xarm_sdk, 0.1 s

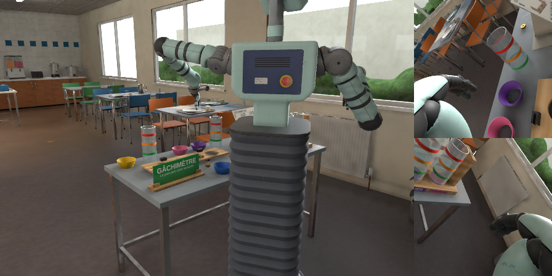R 407 -340 372, 0 1 -100, 100 0 0, 81, tips 13 -23 96, 18 102 96, 3 102 98. L 381 481 341, 0 0 -100, -95 -31 0, 81, tips 12 25 95, 18 -102 96, 3 -102 98. Base. Camera -1325 -125 621, 92 29 -25, 30 -95 -1
right.set_servo_cartesian([407.1, -339.6, 372.2, -179.9, -0.6, 89.8])
right.set_gripper_position(850)
right.move_thumb(13.1, -23.1, 96.3)
right.move_index(18.1, 101.8, 96.4)
right.move_middle(3.3, 101.6, 97.7)
left.set_servo_cartesian([381.4, 480.6, 341.4, 179.9, -0.2, -72.0])
left.set_gripper_position(850)
left.move_thumb(12.5, 24.7, 94.8)
left.move_index(17.8, -101.7, 96.3)
left.move_middle(3.3, -102.2, 97.6)
base.move(0.0, 0.0, 0.0)

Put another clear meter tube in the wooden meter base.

right.set_servo_cartesian([407.2, -339.7, 372.1, -179.9, -0.5, 89.8])
right.move_thumb(13.2, -22.9, 96.4)
right.move_index(18.1, 101.7, 96.5)
right.move_middle(3.4, 101.7, 98.4)
left.set_servo_cartesian([372.4, 529.4, 329.6, 179.9, -0.2, -65.5])
left.move_thumb(12.5, 16.7, 99.8)
left.move_index(17.8, -93.7, 100.3)
left.move_middle(3.3, -97.2, 99.6)
base.move(-0.1, 0.1, 0.0)
